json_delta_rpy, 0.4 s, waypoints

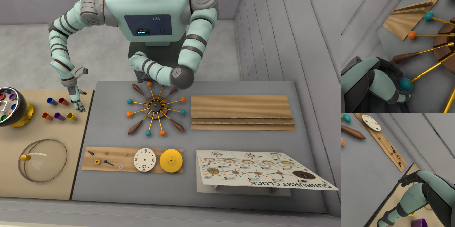R 380 -363 840, 0 -1 -100, 99 11 0, 81, tips 13 -10 103, 18 89 104, 3 90 105. L 216 30 772, -3 1 -100, 2 -100 -1, 36, tips 13 -15 104, 20 -63 105, 5 -63 105. Base. Camera 731 146 1619, -35 -7 -93, -4 100 -6

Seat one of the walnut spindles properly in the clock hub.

{"right": {"position": {"x": 0.4, "y": 0.3, "z": 0.0}, "rotation": {"roll": 0.2, "pitch": -0.4, "yaw": 0.0}}, "left": {"position": {"x": 21.9, "y": -49.2, "z": 30.0}, "rotation": {"roll": -0.5, "pitch": -0.7, "yaw": 17.4}, "grip": 0.30, "thumb": {"thumb_x": 0.1, "thumb_y": -7.6, "thumb_z": -1.1}, "index": {"index_x": -0.2, "index_y": 6.1, "index_z": -1.2}, "middle": {"middle_x": 0.0, "middle_y": 4.5, "middle_z": -1.2}}, "base": {"forward": -0.3, "left": 0.5, "turn_left": 0.0}}
